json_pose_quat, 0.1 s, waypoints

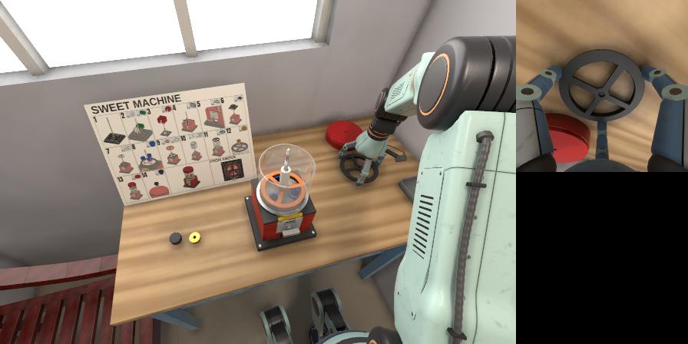R 444 -284 15, 1 0 -100, 4 100 0, 121, tips 0 -70 147, 59 34 147, -59 34 147. Base. Camera 63 189 619, 59 -17 -79, -28 -96 0
{"arm": {"position": [0.444, -0.284, 0.015], "rotation": [0.003, 0.018, 1.000, -0.002], "gripper": 0.121, "thumb": [0.000, -0.070, 0.147], "index": [0.059, 0.034, 0.147], "middle": [-0.059, 0.034, 0.147]}, "base": [0.000, 0.000, 0.000]}

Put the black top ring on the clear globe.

{"arm": {"position": [0.444, -0.279, 0.038], "rotation": [0.003, 0.023, 1.000, -0.004], "gripper": 0.107, "thumb": [0.000, -0.056, 0.149], "index": [0.040, 0.023, 0.149], "middle": [-0.041, 0.023, 0.149]}, "base": [0.001, -0.001, 0.000]}
